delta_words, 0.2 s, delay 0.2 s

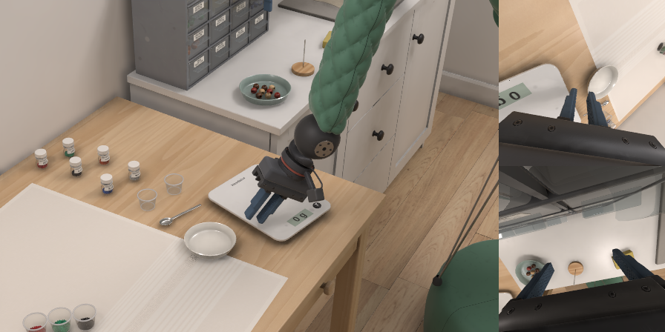R 102 897 1987, 0 100 0, 52 0 85, 110. L 42 1046 1286, -53 84 -10, -80 -53 -27, 20. Camera 1856, 2 58 81, 100 -3 0

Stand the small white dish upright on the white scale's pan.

R right 0 tipaway 0 L left 24 down 2 away 5 tipnear 1 ccw 10 tipright 5 open 3
